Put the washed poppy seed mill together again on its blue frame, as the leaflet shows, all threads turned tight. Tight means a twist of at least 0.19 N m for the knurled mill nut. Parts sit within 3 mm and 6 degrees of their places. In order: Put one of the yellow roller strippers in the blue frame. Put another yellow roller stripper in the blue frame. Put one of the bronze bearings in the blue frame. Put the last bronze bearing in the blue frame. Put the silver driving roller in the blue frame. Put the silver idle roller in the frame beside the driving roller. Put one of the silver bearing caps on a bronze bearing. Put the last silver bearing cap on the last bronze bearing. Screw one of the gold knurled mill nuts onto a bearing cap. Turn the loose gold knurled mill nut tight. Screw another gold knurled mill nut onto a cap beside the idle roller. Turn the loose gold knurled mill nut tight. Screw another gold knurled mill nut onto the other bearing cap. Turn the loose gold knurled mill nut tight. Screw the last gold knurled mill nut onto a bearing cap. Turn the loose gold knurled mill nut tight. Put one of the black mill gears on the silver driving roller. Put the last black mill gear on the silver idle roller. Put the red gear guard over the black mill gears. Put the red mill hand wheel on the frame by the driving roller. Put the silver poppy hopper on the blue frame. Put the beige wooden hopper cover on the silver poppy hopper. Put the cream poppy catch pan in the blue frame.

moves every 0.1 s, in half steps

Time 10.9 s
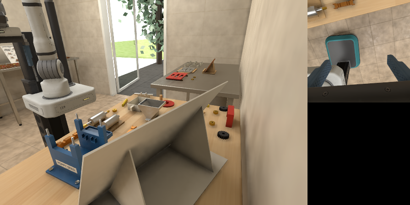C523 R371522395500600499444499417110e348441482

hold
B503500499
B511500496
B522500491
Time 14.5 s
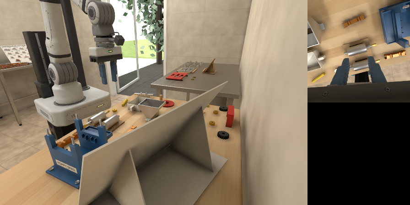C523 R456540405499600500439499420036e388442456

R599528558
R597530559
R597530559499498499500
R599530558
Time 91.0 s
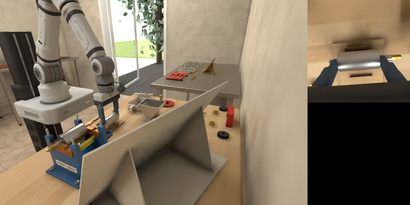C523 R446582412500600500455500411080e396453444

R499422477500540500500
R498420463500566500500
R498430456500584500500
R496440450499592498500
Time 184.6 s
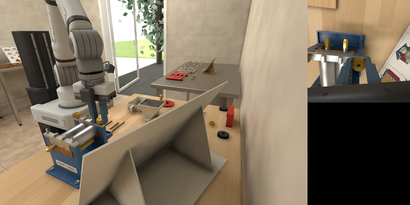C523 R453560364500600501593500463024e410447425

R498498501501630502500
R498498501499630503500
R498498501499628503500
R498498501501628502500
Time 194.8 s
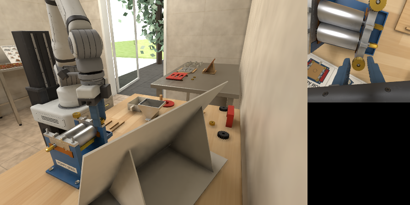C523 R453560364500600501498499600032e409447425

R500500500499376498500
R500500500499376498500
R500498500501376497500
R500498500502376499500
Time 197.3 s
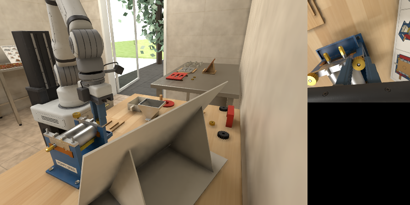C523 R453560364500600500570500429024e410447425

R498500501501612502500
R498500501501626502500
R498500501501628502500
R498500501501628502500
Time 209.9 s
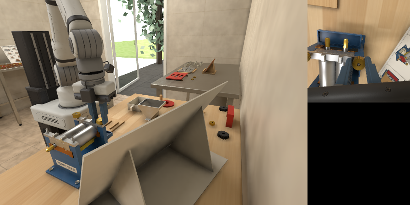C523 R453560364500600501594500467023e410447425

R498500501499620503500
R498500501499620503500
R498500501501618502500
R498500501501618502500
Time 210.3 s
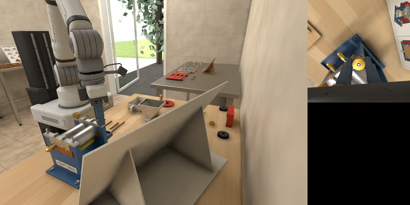C523 R453560364501600500540500408023e410447425

R498500501501620502500
R498500501501622502500
R498498501501622502500
R498498501501620502500
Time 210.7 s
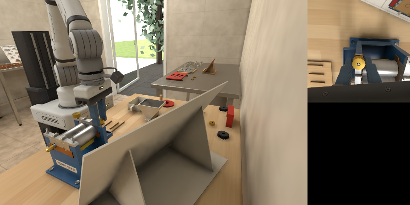C523 R453560364500600500459500409025e409447425

R501498502501620502500
R500500500501620502500
R500500500500620500500
R500500500498620501500
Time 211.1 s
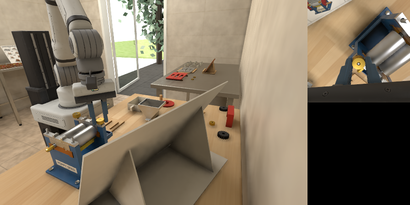C523 R453560365500600501405500469024e410447425

R499500498499620503500
R499500498501622502500
R499500498500620500500
R498500501498620501500
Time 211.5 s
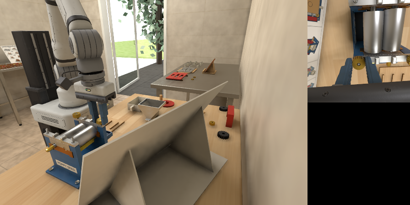C523 R453560364500600501413500549025e410447425

R498500501499620503500
R498500501501620502500
R498500501501610502500
R498498501500588500500
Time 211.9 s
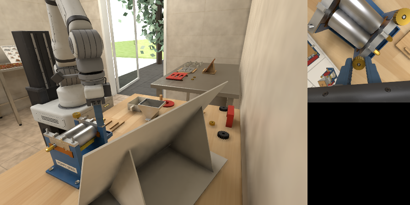C523 R453560364500600501475500597024e410447425

R499498503501574502500
R498498501501568502500
R498500501501566502500
R501500502500564500500
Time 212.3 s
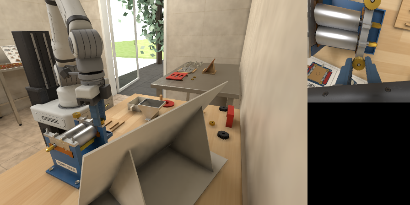C523 R453560364500600501522499597024e410447425

R501500502500552500500
R500500500500530500500
hold
hold
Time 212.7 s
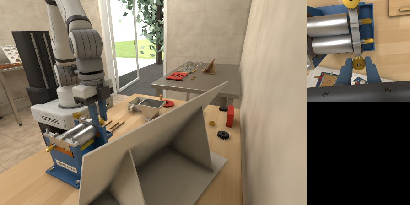C523 R453560364500600500545499589024e409447425

R500500500500500500510
R500500500500500500509
hold
hold
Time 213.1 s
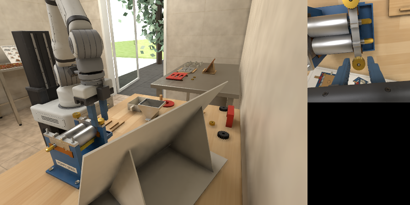C523 R453560364500600500545499589033e410447425

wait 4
R500480500
R504460502500498500500
R528450513500486500500
R555458526500468500515
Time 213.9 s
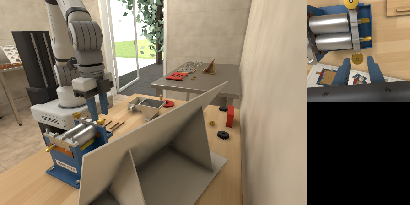C523 R455554365501600500542499591033e408446428

R579476537500442500500
R587494541500418500500
R585504542502406499500
R584510541502404499500
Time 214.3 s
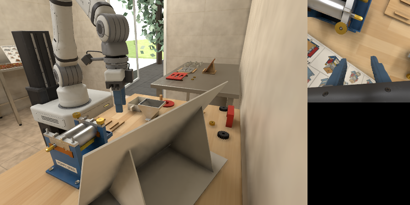C523 R471551373500600500492500600048e414447429

R581512540501404497500
R581514540501404497500
R581514540501404497500
R582516537500404500500
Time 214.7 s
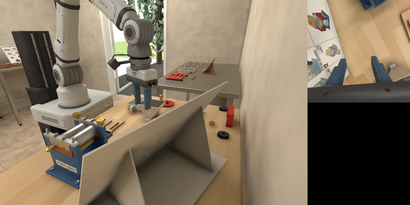C523 R488554380500600500431500573048e423450428

R582518537500404500500
R581520540502404499500
R581520540501404497500
R578520539501404497500
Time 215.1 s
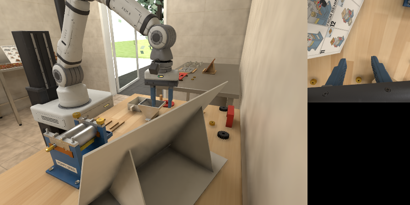C523 R505558388500600500401500514048e434456428

R580522538502404499500
R580524538502404499500
R580524538499404498500
R578524539499404498500
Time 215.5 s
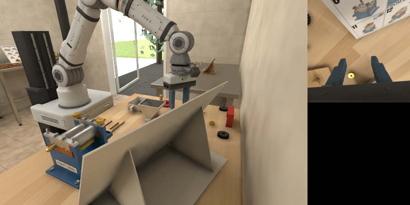C523 R521562395500600500414500449048e446463429

R578526539502402499500
R579528537502402499500
R579530537501404497500
R577530538499404498500
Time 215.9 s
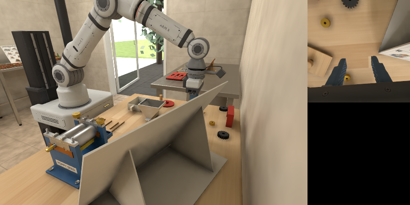C523 R538568402500600500466500406048e458472430

R577534538500404500500
R576538536500406500500
R577546538502418499500
R575552537501436497500
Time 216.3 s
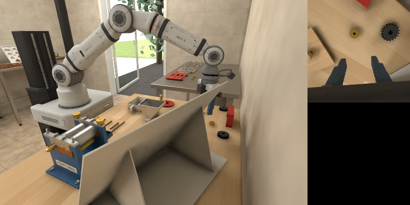C523 R554575410499600500529500404048e470486433

R554554527499462498500
R529548515
R509526503
hold
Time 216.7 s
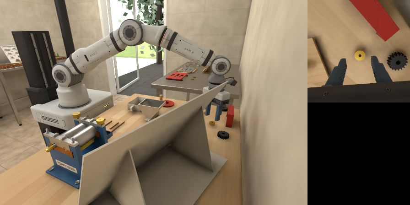C523 R561585413500600499545500411048e476496434

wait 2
R500500500
hold
R500506500
R503514501
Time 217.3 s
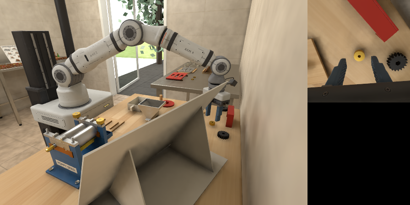C523 R562585413500600499544499410048e476496434

R506526501503500501500
R506536501
R502536499
R499528498
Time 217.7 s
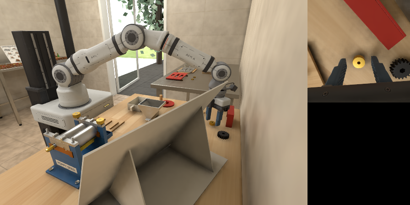C523 R562591413500600501544501410048e478501433

R500516500
hold
hold
R498500501499500498460
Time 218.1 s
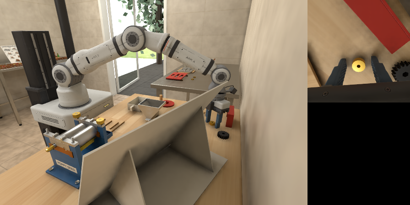C523 R563594413500600501544501410048e479502433

R498500501500500500460
R500498500500500500460
R500498500500500500464
hold
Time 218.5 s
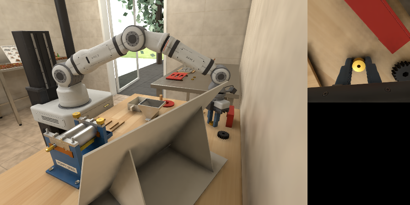C523 R563594413500600500544500410024e479501433

hold
hold
hold
R499482498
R494462494500498500500
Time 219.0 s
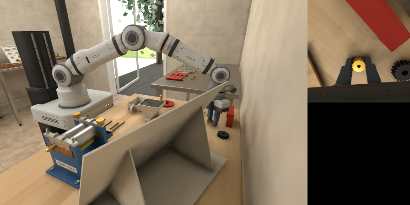C523 R562592413500600500545500410024e478501433

R474444481500494500500
R449438469500490500500
R428438456500482500500
R418440451500476500500
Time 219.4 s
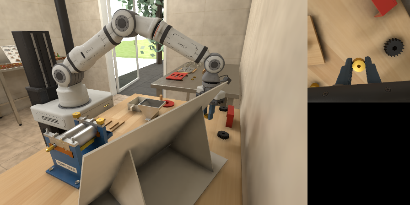C523 R551580407501600500553500415024e471488431

R414448446500472500500
R411450444500470500500
R409454442499468503500
R411454444499468503500
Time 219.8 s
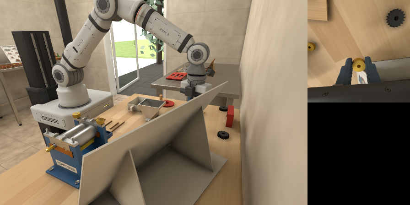C523 R533570396501600500570500428024e457473428

R411458444499468503500
R408458443500468500500
R407460442500468500500
R408460440500470500500
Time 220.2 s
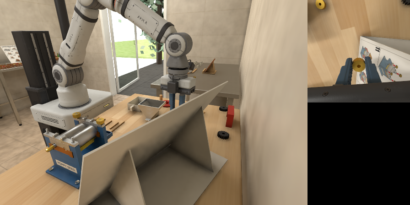C523 R514562385501600500584500446024e444462425

R409464442498470501500
R408464443498468501500
R407466442500468500500
R406466440501470502500
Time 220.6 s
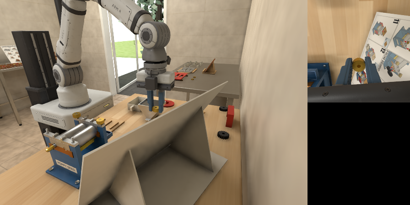C523 R495555373501600500594499465024e431455423

R407470439501470502500
R407470442498468501500
R407472442498468501500
R406474440500468500500
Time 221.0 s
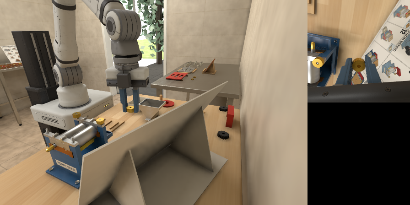C523 R476549362500600500599500487024e420451423

R406478440500468500500
R405482438500470500500
R403486439498470501500
R404494441498472501500
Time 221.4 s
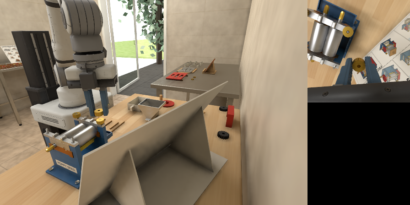C523 R456546350501600500600499508024e411449421

R408508443498478501500
R418522448500484500500
R446536466
R475540483
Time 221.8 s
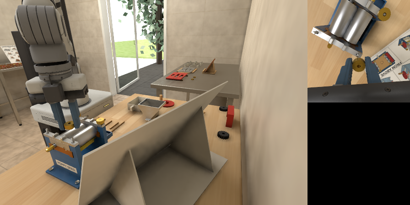C523 R442551341501600500598499518024e407450416

R493528497
R497510499498500501500
hold
hold
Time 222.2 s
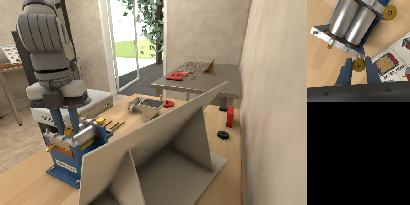C523 R441554341500600500598500518024e407451415

hold
hold
R503508501
R503518501
R503522501
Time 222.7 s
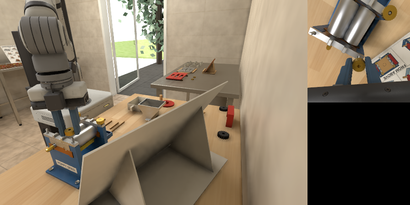C523 R442555341500600500598500518024e408451414

R500516500
R500508500
hold
hold
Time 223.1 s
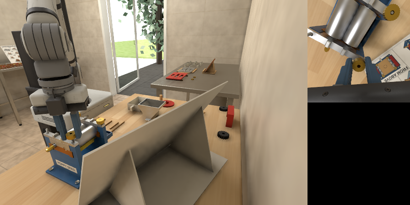C523 R442558341500600500598500518024e408452413

hold
R502504499
R501510497
R501514497
R499512498500508500500
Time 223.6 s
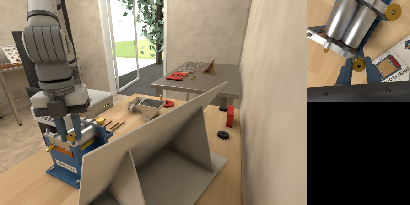C523 R442559341500600500598500518024e409452412

R501506497500548500500
R501502497500594500500
R501502497500622500500
R499502498498628501500
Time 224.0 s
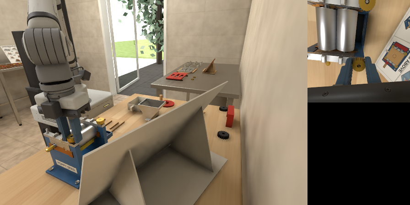C523 R442560341500600500594500465024e409452412

R499502498498630501500
R499502498500630500500
R497502499500630500500
R497502499501628502500
